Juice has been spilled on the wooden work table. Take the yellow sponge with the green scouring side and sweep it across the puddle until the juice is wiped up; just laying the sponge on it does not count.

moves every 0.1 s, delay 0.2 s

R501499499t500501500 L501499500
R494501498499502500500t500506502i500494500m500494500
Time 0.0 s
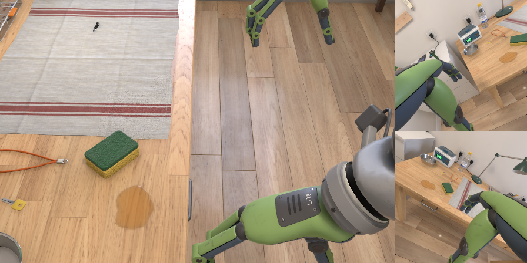C545 R543621435500600500400500502118t515472641i523610644m506610644e635496442 L519620316500600500600500498118t515527641i523390644m506390644e616502306

R484505495497504500500t500509502i500488500m500488500
R469510492495508500500t500509501i500488500m500488500e468512483 L501499499
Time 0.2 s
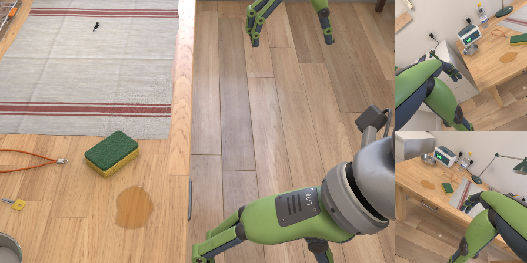C545 R542621435500600500400500502118t515475642i523608644m506609644e634496442 L519620316500600500600500498118t515527641i523390644m506390644e616502307

R456514489493511501500i500495500m500495500e456516470
R451514487492512502500t500501500e452518452
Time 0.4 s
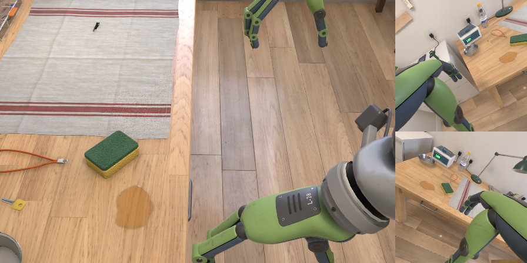C545 R538622434500600497400500506103t515482643i523599644m506599644e630498440 L519620316500600500600500498118t515527641i523390644m506390644e616502307

R454512488493511502500t500507502i500495500m500497500e455519448
R459509489493509502500t500502500i500498500m500498500e463519454
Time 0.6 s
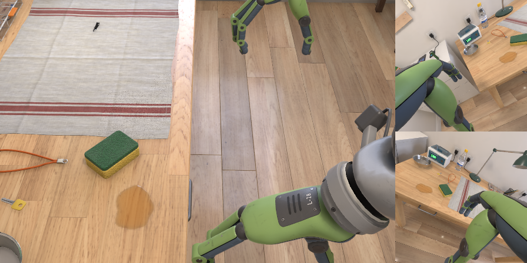C545 R530625431500600492401501513100t515483643i523598644m506598644e622501434 L519620316500600500600500498118t515527641i523390644m506390644e616502306

R460509490494509502500t500506501i500497500m500498500e466522463
R455512489493511502500t500498499i500502500e463528466
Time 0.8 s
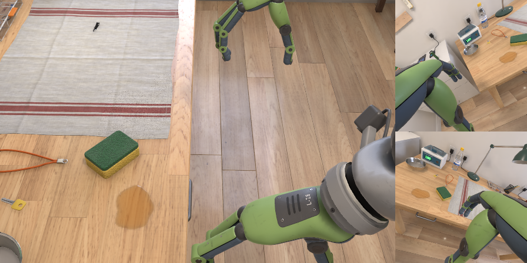C545 R523627429498599489402500518094t515487644i523595644m506596644e616504425 L519620316500600500600500498118t515527641i523390644m506390644e616502306

R448515487492513503500e460534465
R443517485491514504500t500499498e459540464
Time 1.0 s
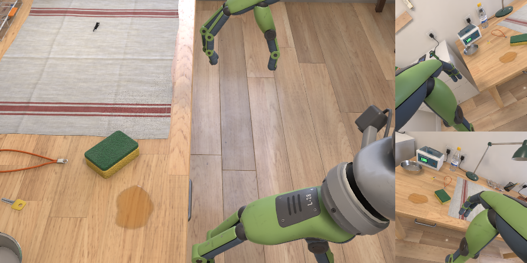C545 R516629427497599485403500524094t515486645i523595644m506596644e610508419 L519620316500600500600500498118t515527641i523390644m506390644e616502306

R441517484491514504500t500500499e461544466
R441517484491514505500
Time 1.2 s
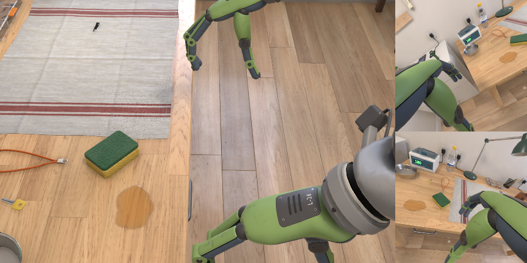C545 R507632425494598480405500531097t515485643i523596644m506596644e604514413 L519620315500600500600500498118t515527641i523390644m506390644e616502306

R442517484491514505500
R442518485491515505500t500500499
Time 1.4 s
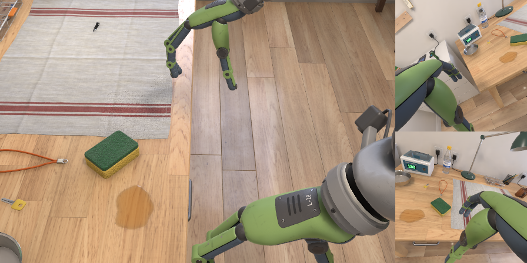C545 R497635422490597476408500538096t515486645i523597644m506596644e597521407 L519620315500600500600500498118t515527641i523390644m506390644e616502306

R443519485491515506500t500501500
R443521485492515506500
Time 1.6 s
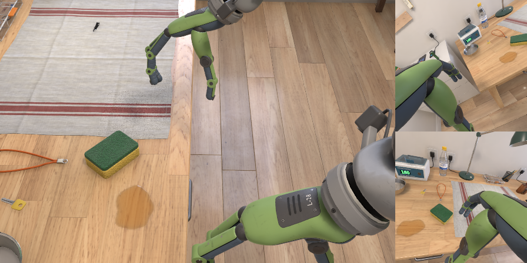C545 R487638419486595472411500546097t515485643i523597644m506596644e592529402 L519620316500600500600500498118t515527641i523390644m506390644e616502306

R445524485492514507500
R448527486493513506500
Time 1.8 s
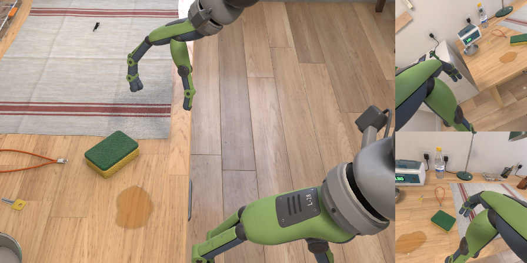C545 R477641416481593469415500553096t515486644i523597644m506596644e587539398 L519620315500600500600500498118t515527641i523390644m506390644e616502306

R455530487493511506500
R465531489495509505500
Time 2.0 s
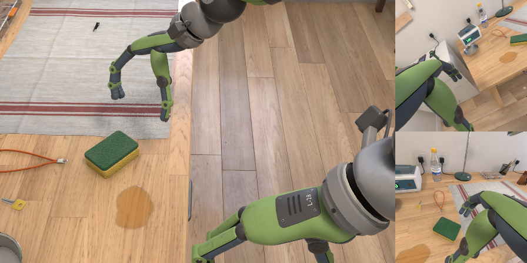C545 R468646414476591466419500559096t515486643i523597644m506596644e583550394 L519620315500600500600500498118t515527641i523390644m506390644e616502306

R476530493496507504500
R486525495
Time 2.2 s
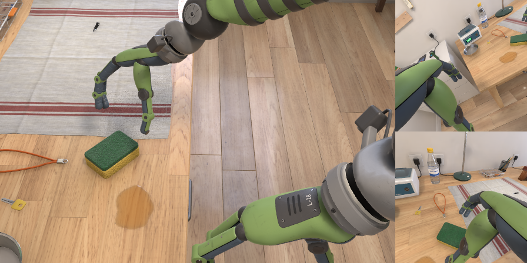C545 R461651412472589465423501564096t515486643i523597644m506596644e581560392 L519620315500600500600500498118t515527641i523390644m506390644e616502306

R493519499
hold
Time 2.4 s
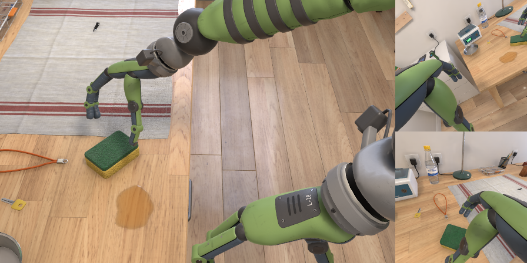C545 R457656410469588464425500566096t515486643i523597644m506596644e579567392 L519620315500600500600500498118t515527641i523390644m506390644e616502306

R500505500
R501500500
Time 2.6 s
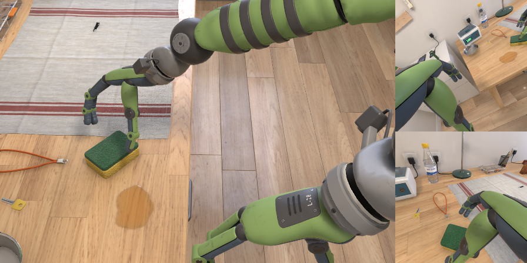C545 R457658410469588464425500566096t515486643i523597644m506596644e579570393 L519620315500600500600500498118t515527641i523390644m506390644e616502306

hold
hold
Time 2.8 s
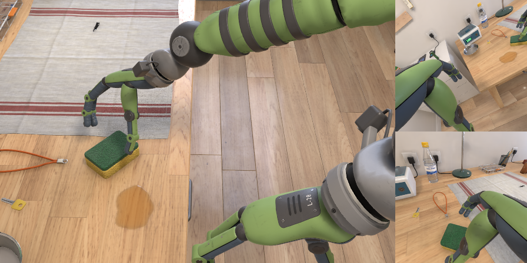C545 R456659410469588464425500566096t515486643i523597644m506596644e579570393 L519620315500600500600500498118t515527641i523390644m506390644e616502306

hold
hold
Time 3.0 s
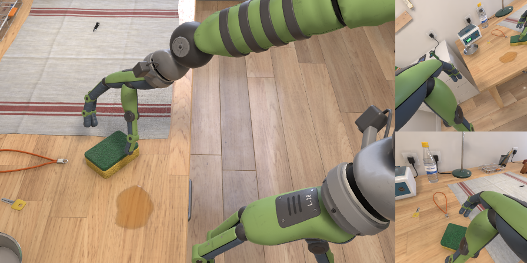C545 R456659410468588464425500566096t515486643i523597644m506596644e579570393 L519620315500600500600500498118t515527641i523390644m506390644e616502306

R502498501
R502497501
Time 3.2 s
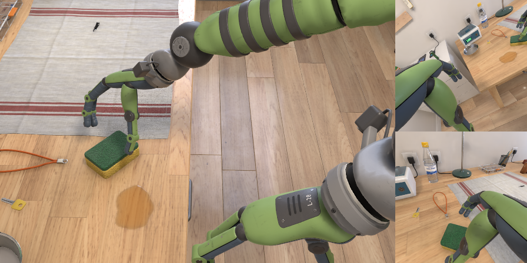C545 R456659410468588464425500566096t515486643i523597644m506596644e579570393 L519620315500600500600500498118t515527641i523390644m506390644e616502306

hold
hold
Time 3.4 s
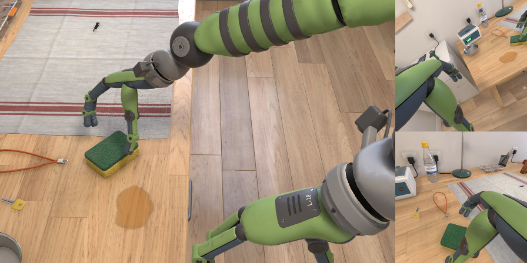C545 R457658410468588464425500566096t515486643i523597644m506596644e579570393 L519620315500600500600500498118t515527641i523390644m506390644e616502306

hold
R502509501t500500501i500499500m500498500
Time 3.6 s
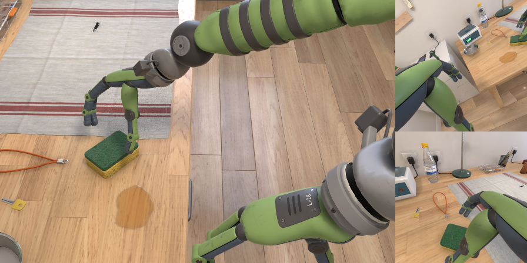C545 R457658410468588464425500566096t515486643i523597644m506596644e579570393 L519620315500600500600500498118t515527641i523390644m506390644e616502306

R502520501500501501500t500503502i500495500m500495500e497518501
R502530501t500505499m500496500
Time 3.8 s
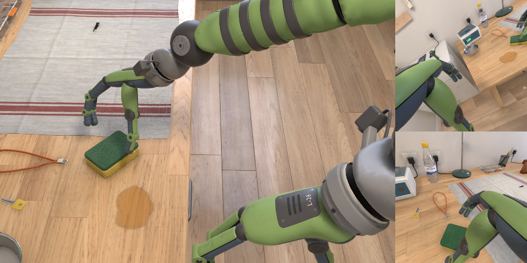C545 R457658410468588464425500566096t515485644i523596644m506596644e579570393 L519620315500600500600500498118t515527641i523390644m506390644e616502306

R501532501t500505502i500498500m500499500
R501528501t500512502i500493500m500497499
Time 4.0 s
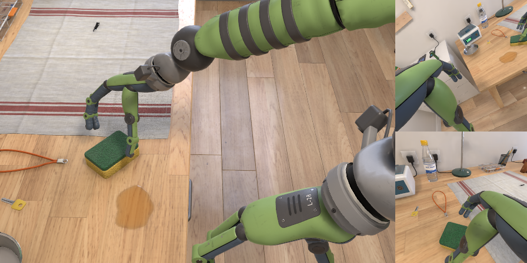C545 R457663411468588464426500567089t515489645i523593644m506592644e578573393 L519620315500600500600500498118t515527641i523390644m506390644e616502306

R501521501t500500498i500499500m500499500
R502513501t500504501i500495500m500497500
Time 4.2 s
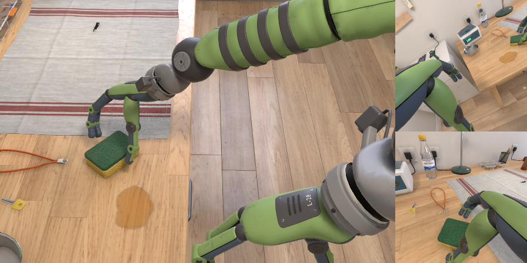C545 R456669411468588465426500567085t515491647i523591644m506591643e578577394 L519620315500600500600500498118t515527641i523390644m506390644e616502306

Rt500497497i500503500m500501501
hold
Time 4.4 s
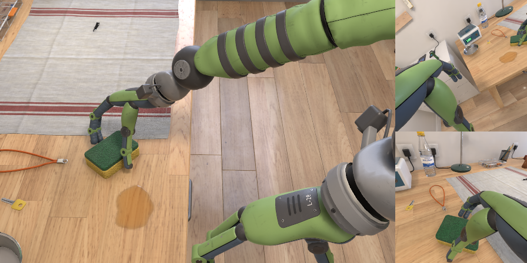C545 R457672411468588465426500567082t515493646i523589644m506590644e577579395 L519620315500600500600500498118t515527641i523390644m506390644e616502306

Rm500502500
hold
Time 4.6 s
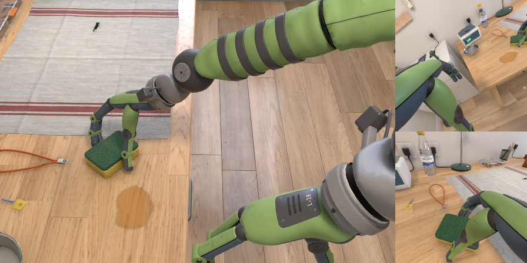C545 R457672411467588464426500567086t515490644i523590644m506591644e577579395 L519620315500600500600500498118t515527641i523390644m506390644e616502306

hold
Rt500505501i500494500m500494500
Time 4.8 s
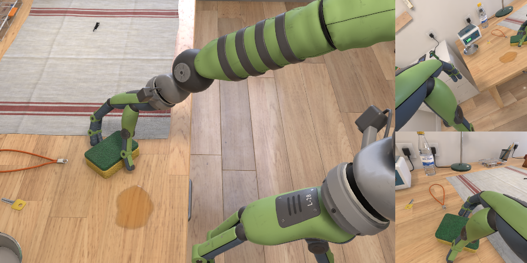C545 R457672411467588464426500567087t515490643i523591644m506592644e577579395 L519620315500600500600500498118t515527641i523390644m506390644e616502306

Rt500510502i500489500m500488500
Rt500511502i500488500m500488500
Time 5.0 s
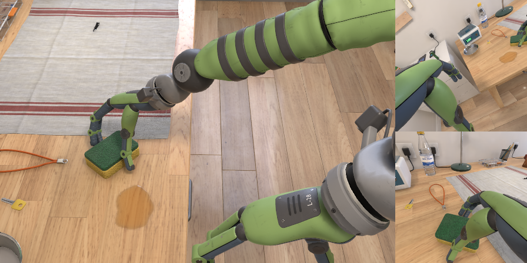C545 R457672411467588464426500567084t515491643i523590644m506590644e577579395 L519620315500600500600500498118t515527641i523390644m506390644e616502306

Rt500503501i500498500m500499500
Rt500517503i499489498m500494498
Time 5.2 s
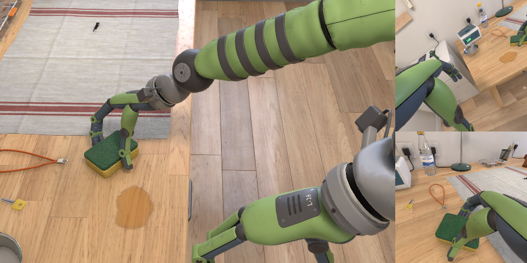C545 R457672411467588464426500567068t515498645i523582644m506582644e577579395 L519620315500600500600500498118t515527641i523390644m506390644e616502306

Rt501532503i498480495m500489497
Rt501539502i498476494m500486497
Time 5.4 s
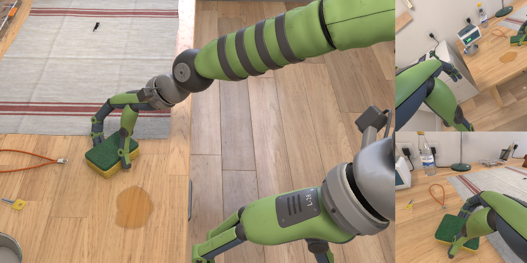C545 R457672411467588464426500567064t515502646i523580644m506581644e577579395 L519620315500600500600500498118t515527641i523390644m506390644e616502306

Rt501532500i499480496m500486498
R502495499t501520500i500486498m500488499
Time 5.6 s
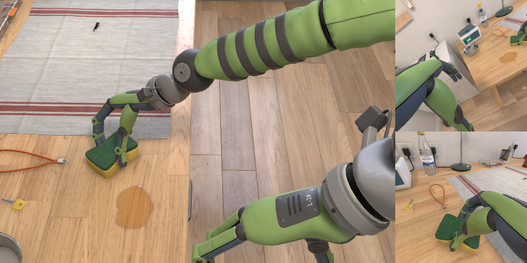C545 R457672411467588464426500567038t515519648i522568641m506574642e577579395 L519620315500600500600500498118t515527641i523390644m506390644e616502306

R502487498t501510500i500491500m500491500
R502482492500502500500t500503499i500495500
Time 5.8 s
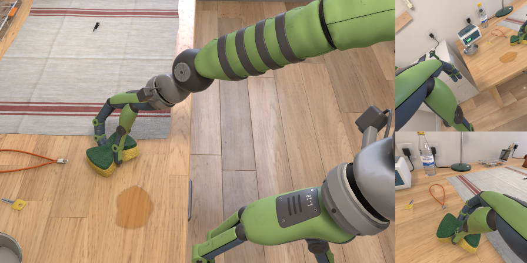C545 R457672411467588464426500567028t515524648i522564642m506570642e577579395 L519620315500600500600500498118t515527641i523390644m506390644e616502306

R503482482500504500500t500501499i500496500m500495500
R505487474500506500500t500501499i500497499
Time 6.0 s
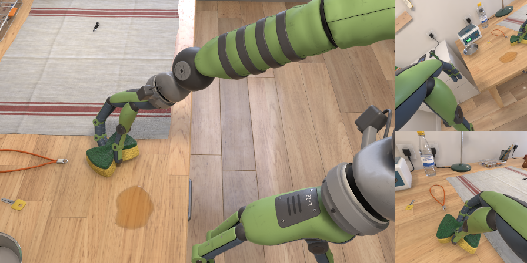C545 R457669410467588465426500567031t515521648i523564643m506568644e578577394 L519620315500600500600500498118t515527641i523390644m506390644e616502306

R505493469500507500500t501503500i500498500
R505496472500506500500t501503501
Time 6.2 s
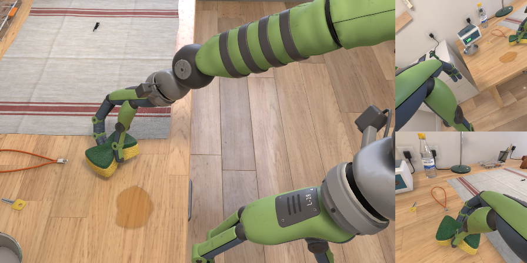C545 R457667406466588465428500570036t514516647i523565643m507568644e579577388 L519620315500600500600500498118t515527641i523390644m506390644e616502306

R504497476500505500500i500498500m499496499
R503498484t500504500
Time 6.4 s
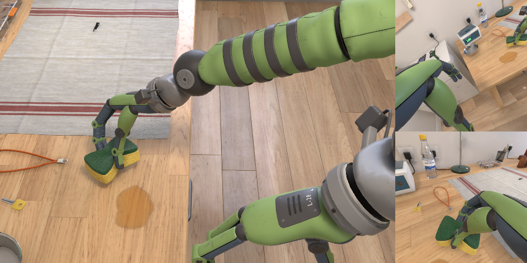C545 R458666401465588467431500572039t515514646i523566644m507568644e581578382 L519620315500600500600500498118t515527641i523390644m506390644e616502306

R502498491t500504500i500498499
R502499497500501500500m500497499
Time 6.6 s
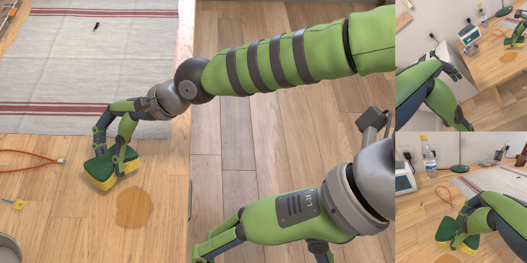C545 R458666398464588468433500574041t515512646i523567644m506568645e582580378 L519620315500600500600500498118t515527641i523390644m506390644e616502306

hold
hold
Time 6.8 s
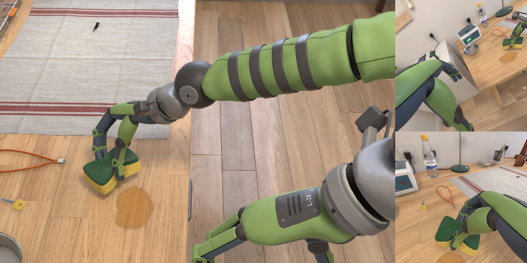C545 R458666397464588468433500574041t515512646i524567644m506569645e582580378 L519620315500600500600500498118t515527641i523390644m506390644e616502306

R501499500
hold
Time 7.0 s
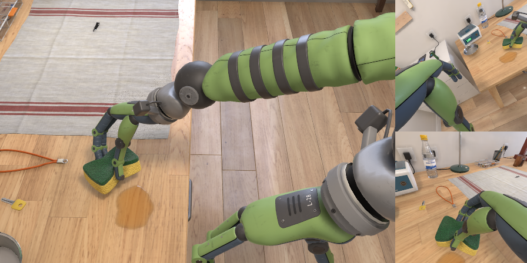C545 R458666397464588468433500574041t515512646i524568644m506569645e583580377 L519620315500600500600500498118t515527641i523390644m506390644e616502306

hold
R502510501t500504501
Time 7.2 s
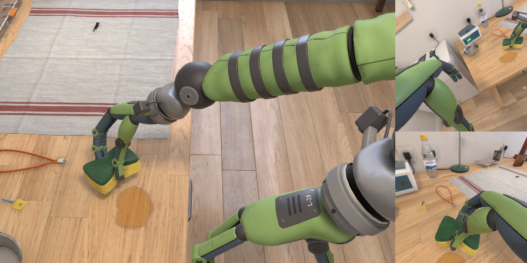C545 R458666397464588468433500574041t515512646i524568644m506569645e583580377 L519620315500600500600500498118t515527641i523390644m506390644e616502306

R503519499
R508521493
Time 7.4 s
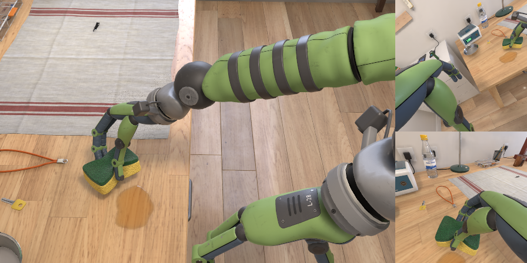C545 R458666397464588468433500574042t515512646i524568644m506569645e582581377 L519620315500600500600500498118t515527641i523390644m506390644e616502306

R515515484t501505500e506502486
R522505476e510489477
